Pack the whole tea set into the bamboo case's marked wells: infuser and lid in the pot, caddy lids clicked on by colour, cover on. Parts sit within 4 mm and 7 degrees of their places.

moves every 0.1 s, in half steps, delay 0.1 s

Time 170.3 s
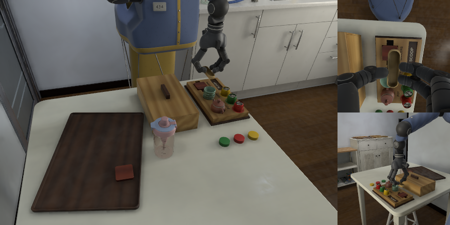C539 R552631491500600499596501529020t500477659i515520660m485520660e458505457

R562552545
R542554530501498498500
R520544515
R506530507
R498516504
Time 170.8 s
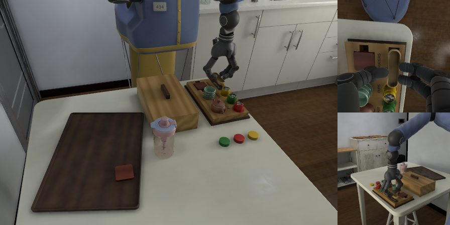C539 R562644497500600500595500531020t500477659i515520660m485520660e472513456

R499504502
hold
hold
R503504503498500514500
R503510503497500529500
R507512503496500526500e586488533
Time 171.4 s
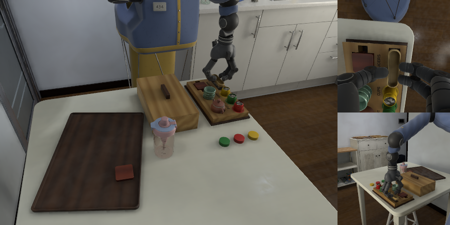C539 R562645497494600500595506531020t500477659i515520660m485520660e481513458

R507510503497500518500e556496521
R504504500e530502510
R505502498499500502500
R503502499499500493500
R499506502500500485500
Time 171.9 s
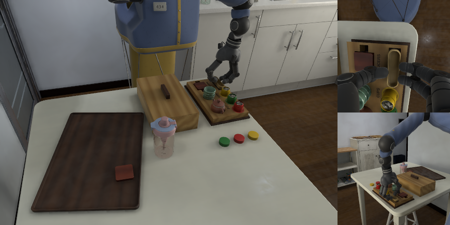C539 R563647497483599498594516531020t500477659i515520660m485520660e487512460

R495506502503500477500t500506496
R493504501504500474500
R495500502503500482500
hold
hold
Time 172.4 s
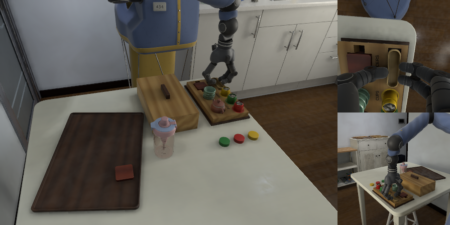C539 R562648497501600500595499531020t500477659i515520660m485520660e474517454

hold
hold
hold
R497500501
hold
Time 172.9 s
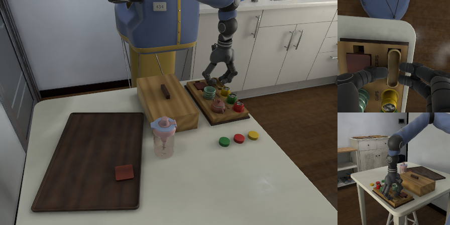C539 R562648497500600500595500531020t500477659i515520660m485520660e473517454

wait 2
Rt500503498i500498499m500498499
Rt500501500i500499500m500499500
Rt500498500i500502500m500502500
Rt500497500i500503500m500503500
Rt500496500i500504500m500504500
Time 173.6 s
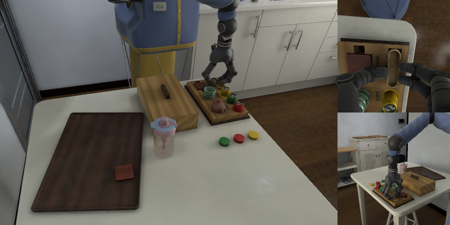C539 R562649497500600500595500531023t500476659i515521660m485521660e473517454

Rt500498500i500504500m500504500
Ri500502500
Rm500501500
R500490500
R500474500
